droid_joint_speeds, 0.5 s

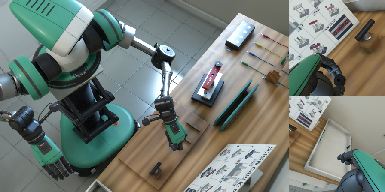R joints 8 116 29 115 104 -72 37, 457 -299 1168, 0 0 -100, 100 0 0, 96, tips 15 -12 123, 21 106 124, 4 106 125, -13 107 122, -28 104 102. L joints 70 33 -52 93 43 -81 37, 620 117 938, 0 -1 -100, -99 14 0, 22, tips 15 -27 124, 23 -64 125, 7 -63 125, -10 -40 63, -21 -39 57. Torso joints 223. Base. Camera 935 -289 2223, -39 32 -86, 65 76 -2

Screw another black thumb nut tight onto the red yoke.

[0.01, 0.00, 0.00, -0.01, 0.01, -0.01, -0.01, 0.00, 0.000, 0.000, 0.000, 0.000, 0.000, 0.000, 0.000, 0.000, 0.000, 0.000, 0.000, 0.000, 0.000, 0.000, 0.000, -0.03, 0.53, 0.30, 0.28, 0.40, -0.07, -0.27, 0.93, 0.002, -0.001, -0.001, 0.000, 0.003, -0.001, 0.000, 0.000, 0.000, 0.000, 0.000, -0.009, -0.001, -0.002, -0.006, -0.003, 0.000, 0.000, 0.000]
